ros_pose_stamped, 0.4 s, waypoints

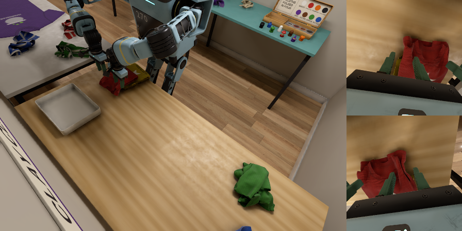R 403 -80 91, -1 9 -100, 2 -100 -9, 46. L 397 80 92, 0 -9 -100, 1 -100 9, 46. Base. Camera 825 816 844, -51 -37 -78, -68 72 10
right_pose: {position: {x: 0.4032, y: -0.0799, z: 0.0909}, orientation: {x: -0.999, y: -0.010, z: 0.004, w: 0.045}}
right_gripper: {position: 0.0460}
left_pose: {position: {x: 0.3967, y: 0.0795, z: 0.0921}, orientation: {x: 0.999, y: 0.007, z: -0.002, w: 0.047}}
left_gripper: {position: 0.0461}
base: {forward: 0.0000, left: 0.0000, turn_left: 0.000}

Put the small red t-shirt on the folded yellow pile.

right_pose: {position: {x: 0.3431, y: -0.1090, z: 0.2148}, orientation: {x: -1.000, y: -0.010, z: 0.004, w: 0.000}}
left_pose: {position: {x: 0.3350, y: 0.1091, z: 0.2171}, orientation: {x: 1.000, y: 0.004, z: -0.004, w: 0.003}}
base: {forward: -0.0004, left: 0.0000, turn_left: 0.000}
